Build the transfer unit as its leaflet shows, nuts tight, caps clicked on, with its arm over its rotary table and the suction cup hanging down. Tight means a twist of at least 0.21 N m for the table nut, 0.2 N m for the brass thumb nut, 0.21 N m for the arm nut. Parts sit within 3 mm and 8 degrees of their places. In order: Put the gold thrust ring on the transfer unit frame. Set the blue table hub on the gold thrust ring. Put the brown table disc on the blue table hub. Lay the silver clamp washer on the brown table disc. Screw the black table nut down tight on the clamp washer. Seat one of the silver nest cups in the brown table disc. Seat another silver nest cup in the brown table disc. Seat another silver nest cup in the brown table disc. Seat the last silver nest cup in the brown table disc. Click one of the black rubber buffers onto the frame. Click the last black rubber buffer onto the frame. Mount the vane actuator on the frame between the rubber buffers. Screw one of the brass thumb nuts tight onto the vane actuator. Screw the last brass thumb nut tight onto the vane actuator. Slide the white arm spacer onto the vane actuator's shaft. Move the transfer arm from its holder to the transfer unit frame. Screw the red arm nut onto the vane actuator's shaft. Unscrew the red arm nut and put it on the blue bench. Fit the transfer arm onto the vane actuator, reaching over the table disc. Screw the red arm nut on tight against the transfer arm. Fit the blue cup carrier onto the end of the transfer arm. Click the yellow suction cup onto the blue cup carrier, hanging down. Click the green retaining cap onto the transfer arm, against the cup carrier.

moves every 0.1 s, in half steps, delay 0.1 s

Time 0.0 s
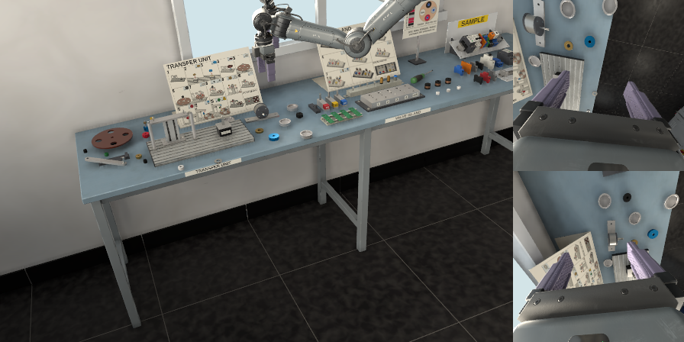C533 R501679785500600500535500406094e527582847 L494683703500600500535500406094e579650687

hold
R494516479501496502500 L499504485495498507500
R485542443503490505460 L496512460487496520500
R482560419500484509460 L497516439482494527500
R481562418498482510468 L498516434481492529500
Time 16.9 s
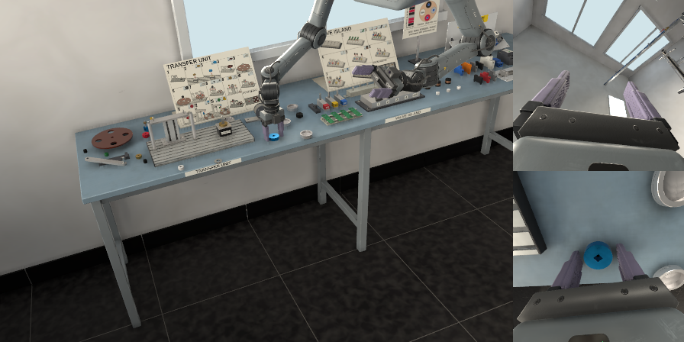C533 R496759715500600500589500546059e546670777 L570654608418472449538540417094e688660689

R498500501500500500460
R500500500500500500460
R500500500500500500460
R500500500
R500500500500500500460
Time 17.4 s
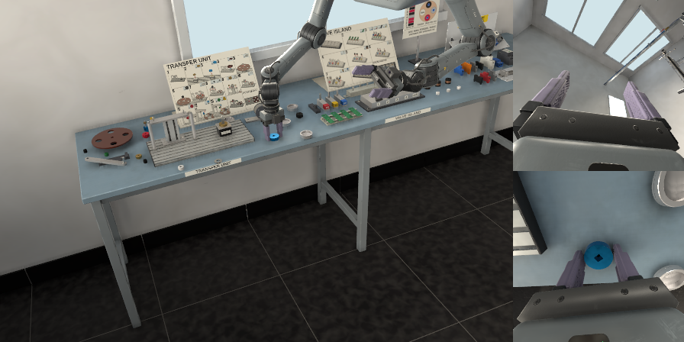C533 R496759715500600500589500546045e546670777 L570654608418472449538540417094e688660689

R500500500500500500490
R500500500500500500490
R500500500500500500490
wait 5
R500478500502498504500
R498456501504494509500
R497446504510488515500
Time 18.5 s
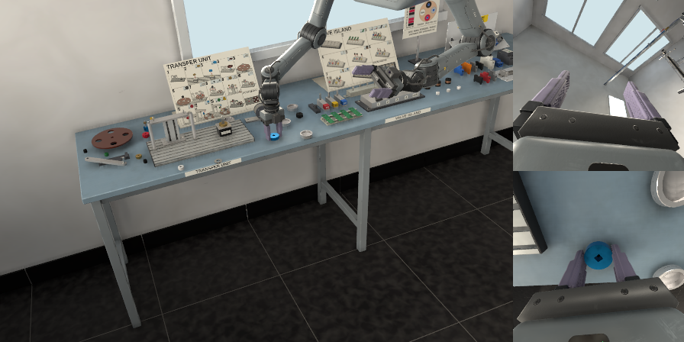C533 R496756715498600501588502547045e547670779 L570654608418472449538540417094e688660689

R498442505514484520500
R497432508515482517500
R495422512517478512500
R487414513513474504500
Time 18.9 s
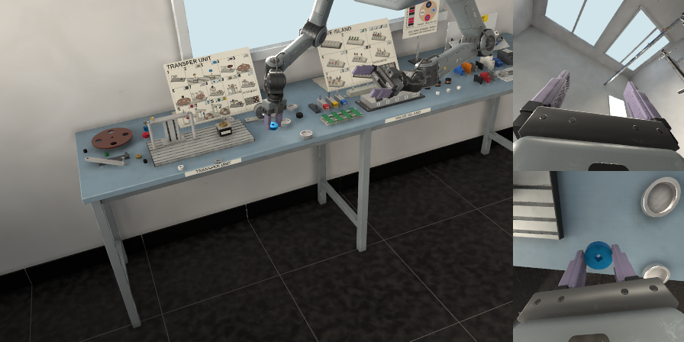C533 R495742717484598510581507559045e549670783 L570654608418472449538540417094e688660689

R475412517510474497500
R462426523506472490500
R449442523500470487500
R437460522495470485500
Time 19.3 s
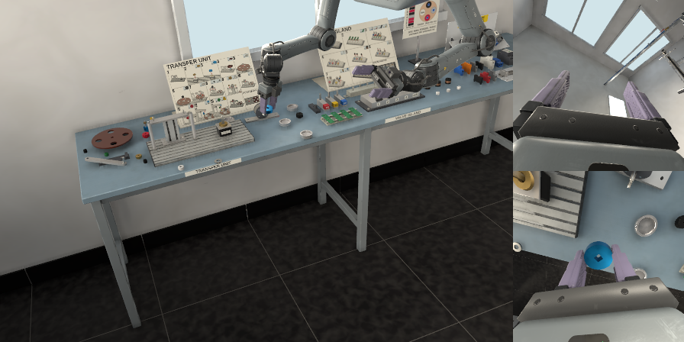C533 R489724721485598512567502575045e558673768 L571654608418472449538540417094e688660689

R431476519490470485500
R427488514488470486500
R423494512488472486500e434476470
R416500511488472486500e420472491
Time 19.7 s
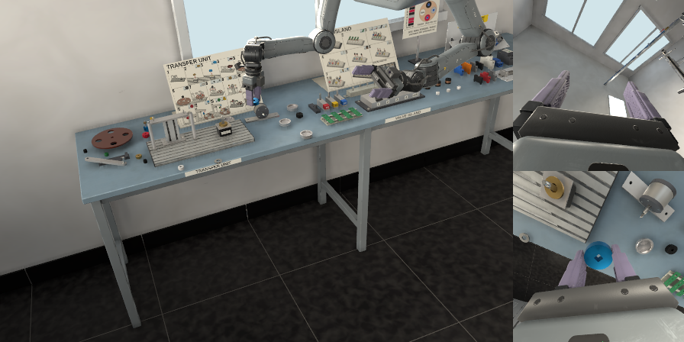C533 R473720725495600502548501588045e548668756 L571654608418472449538540417094e688660689

R411508506490470489500e401464511
R407516502495470494500e386454537
R407524497499470498500e387442547
R417534495502476504500e403440539
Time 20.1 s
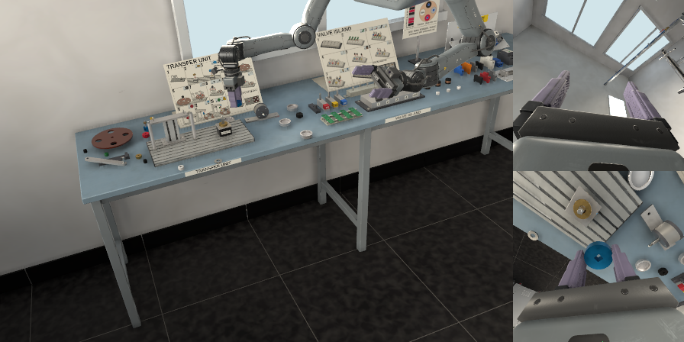C533 R454722726503600497528502596045e524658762 L570654608418472449538540417094e688660689

R433540495505482506500e428446520
R462534499505490506500
R487522500
hold
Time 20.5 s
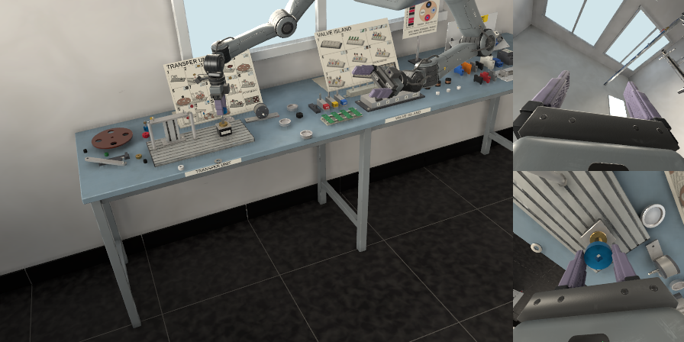C533 R442729725500600500516500599045e514650764 L570654608418472449538540417094e688660689

R501504502
hold
R500500500
hold
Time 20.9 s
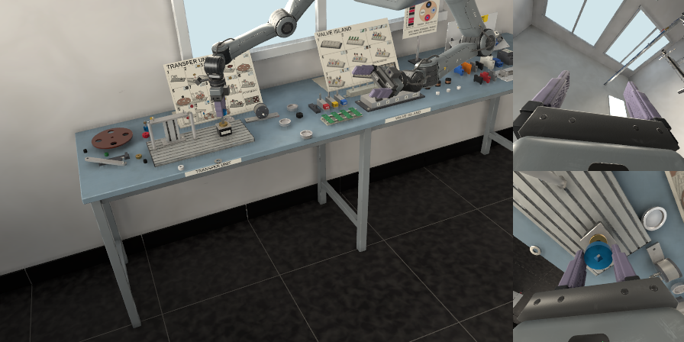C533 R442730726500600500516500599045e514650764 L570654608418472449538540417094e688660689

R502504499
R500510500
R500512500
R499510498
R500510500
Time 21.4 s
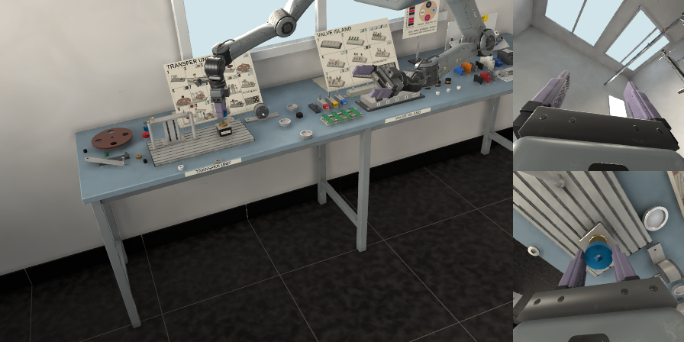C533 R442732725500600500516500599045e513650764 L570654608418472449538540417094e688660689

R500510500
R500510500
R500512500
R500512500
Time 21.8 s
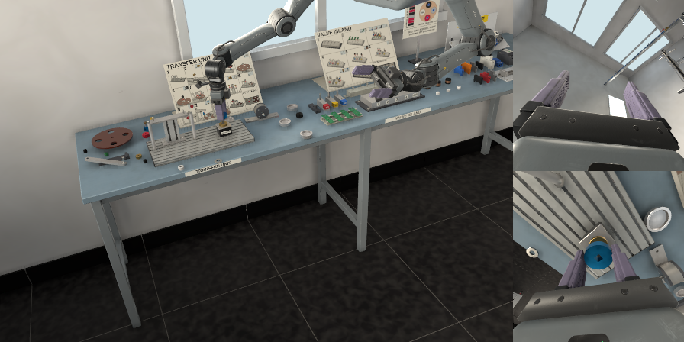C533 R442734725500600500516500599045e513649764 L570654608418472449538540417094e688660689

R500510500
R500510500
R500512500
R500510500
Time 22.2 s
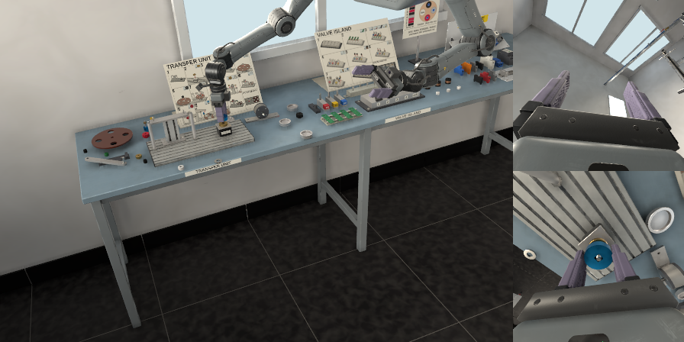C533 R442737726500600500516500599045e512649763 L570654608418472449538540417094e688660689

R500510500
R499510498
R499512498
R500512500
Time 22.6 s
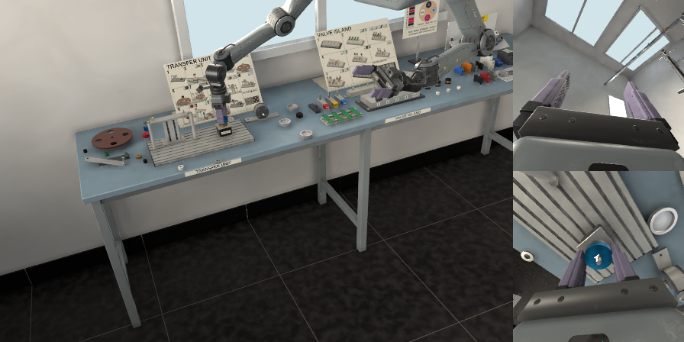C533 R442739726500600500516500599045e512648762 L570654608418472449538540417094e688660689

R500510500
hold
hold
hold
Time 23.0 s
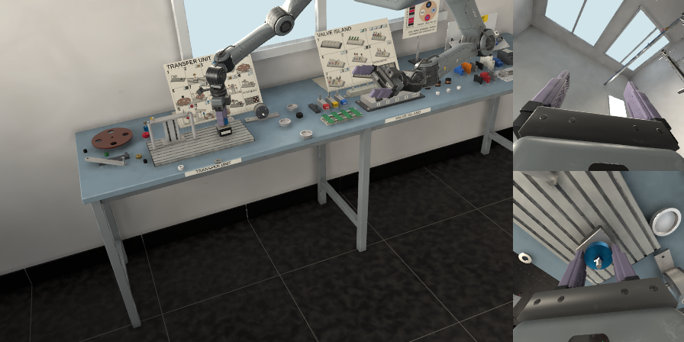C533 R442741726500600500516500599045e511647762 L570654608418472449538540417094e688660689

R500502500499498498510
R500502500499498498508
R500502500500500500500
hold
hold
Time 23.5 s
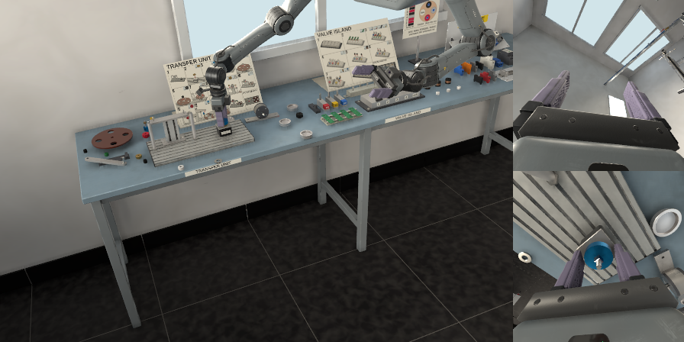C533 R442741726500600500516500599054e511647761 L570654608418472449538540417094e688660689

R500498500
hold
hold
hold
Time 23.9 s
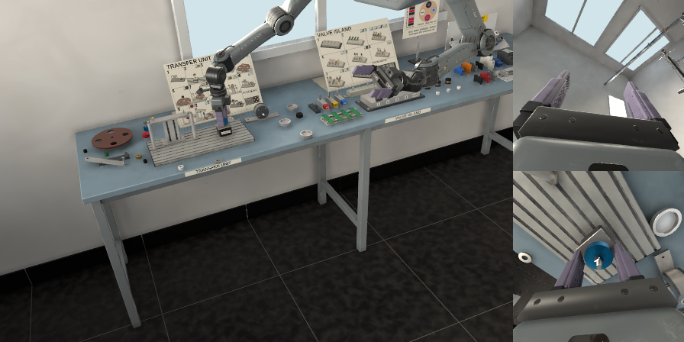C533 R442741726500600500516500599053e511647761 L570654608418472449538540417094e688660689

R499478498
R496454497
R489442496497496499500
R480438492493490499500
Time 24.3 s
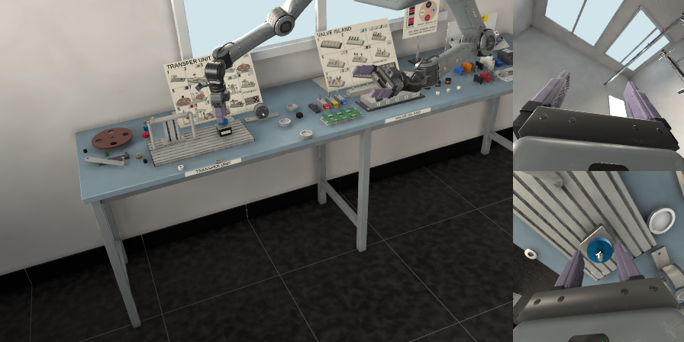C533 R441733725500600499514501599053e512648763 L571654608418472449538540417094e688660689

R470428484491486500500
R467424483492486497500e475470486
R471436483492488497500
R480456487495490498500
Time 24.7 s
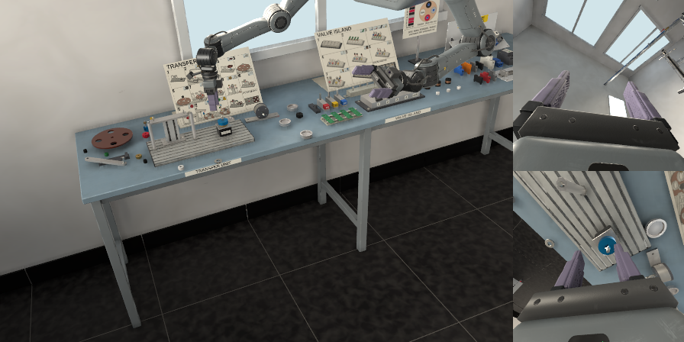C533 R434718721501600493505507600053e507642761 L570654608418472449538540417094e688660689

R488474495497494499500
R494484496
R497494499500498500500
hold
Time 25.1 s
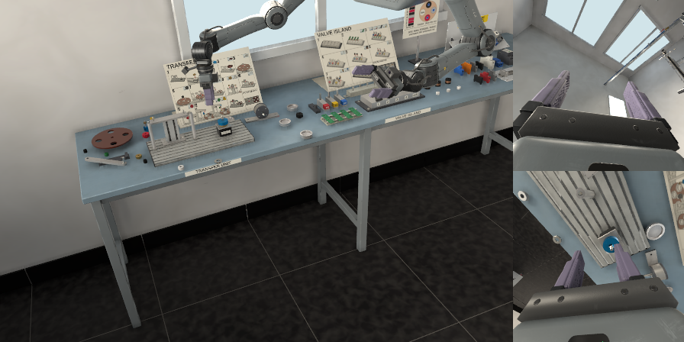C533 R433714720502600492501508600053e505640760 L570654608418472449538540417094e688660689

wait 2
B501499500
B506495500
B513490500
B521484500
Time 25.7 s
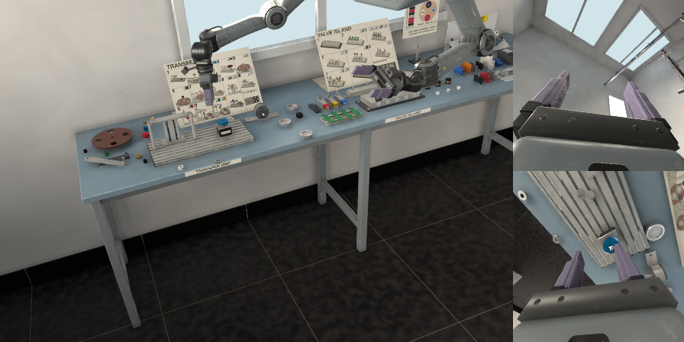C533 R431714721502600492501508600053e502640761 L569654608418472449538540417094e685660689

B528479500
B533474500
B538470500
B543466500
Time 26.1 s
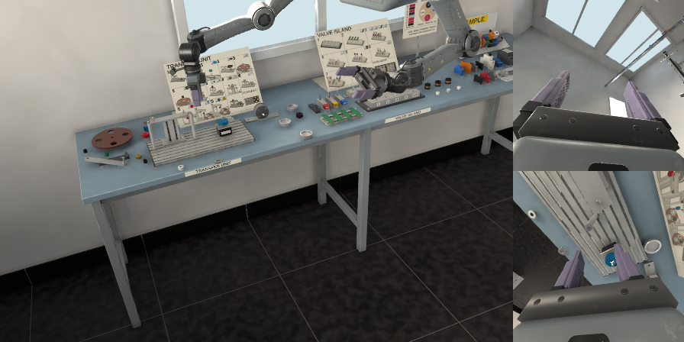C533 R415714721502600492501508600053e484640761 L552654608418472449538540417094e667660689

B548463500
B551461500
B553459500
B553458500
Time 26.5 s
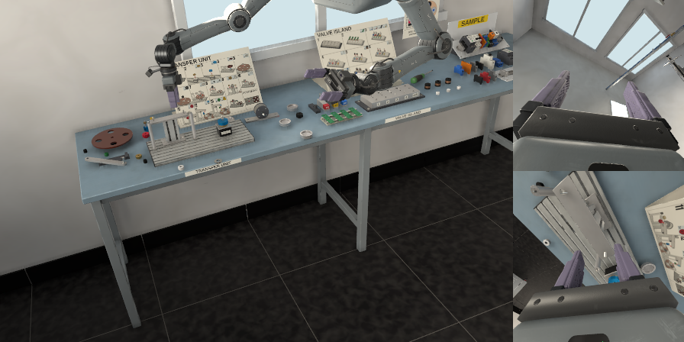C533 R387714722502600492501508600053e456640762 L525654609418472449538540417094e639660690

B554457500
B554458499
B553459499
B550461500
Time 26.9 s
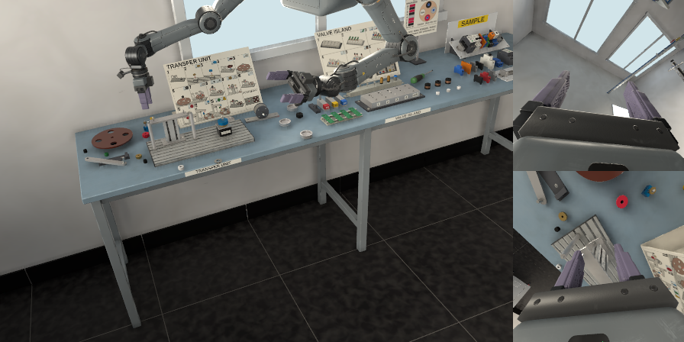C533 R357714724502600492501508600053e426640764 L495654610418472449538540417094e609660691

B547463500
B543466500
B539470500
B533475500
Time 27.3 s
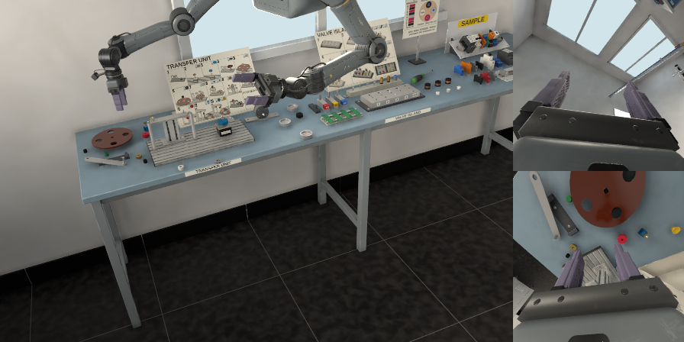C533 R331714725502600492501508600053e401640765 L469654612418472449538540417094e584660692

B527479500
B521484500
B514489500
B507495500
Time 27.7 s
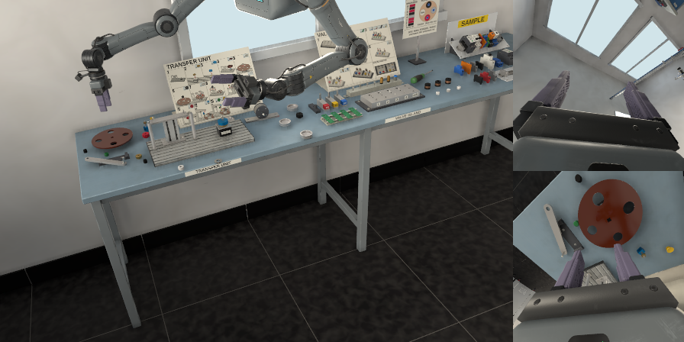C533 R317714725502600492501508600053e389640765 L455654612418472449538540417094e572660693

R504502500
hold
hold
hold
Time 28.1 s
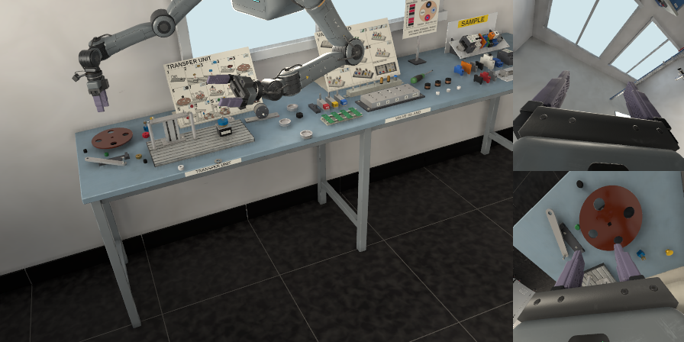C533 R316714725502600492501508600053e389640765 L454654612418472449538540417094e572660693

hold
hold
R491524504495494512500
R483548511492486524540
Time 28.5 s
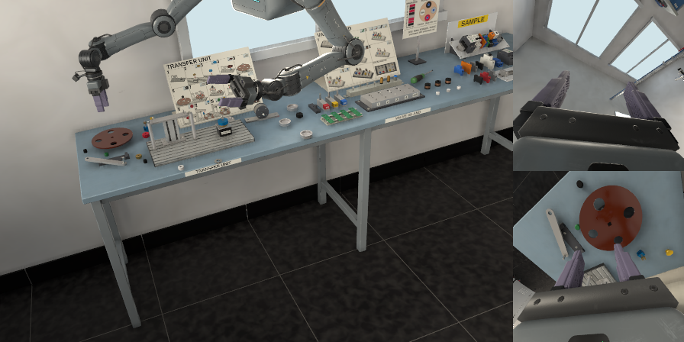C533 R315715725498599490499510599053e389641766 L454654612418472449538540417094e572660693

R487554513491484527540
R486548507491486527540
R483546506492488529540
R487546506492488529540
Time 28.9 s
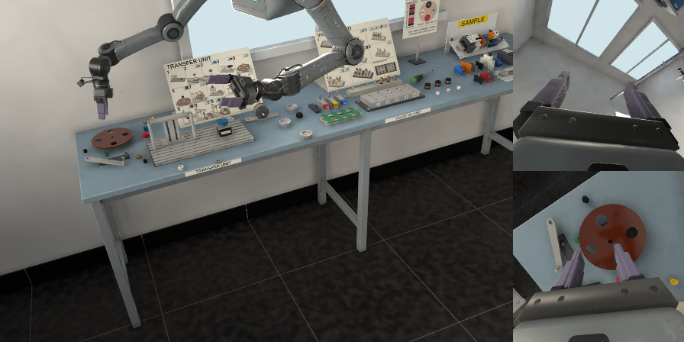C533 R312727727480597483486514598061e395649775 L454654612418472449538540417094e572660693

R493544508493488530533
R494542505495488531500
R496540504498490532500
R497538504498490532500
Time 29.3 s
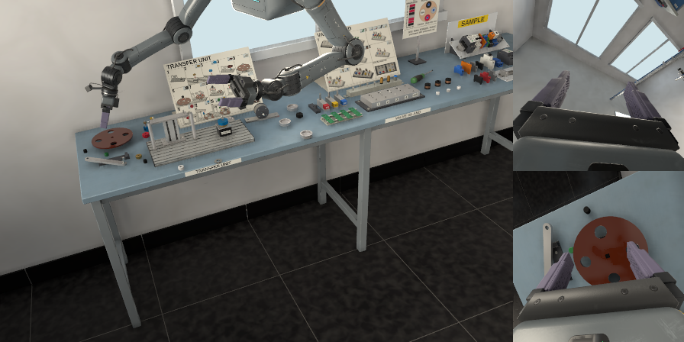C533 R310736729461589478475513596093e402655784 L454654612418472449538540417094e572660693

R500534504498492532500
R503530505501494533500
R507528505504494534500e538524517
R511524504503494532500
